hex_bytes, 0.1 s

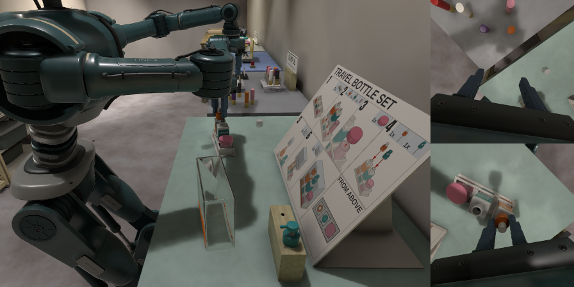R 8 332 859, 1 100 0, -74 0 67, 26. L 58 249 1114, 0 100 0, 62 0 -79, 69. Base. Camera 428, -1 46 89, 100 2 0

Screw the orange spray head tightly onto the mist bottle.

7FF8008007FC80EA45D66800800800800800800602800800800
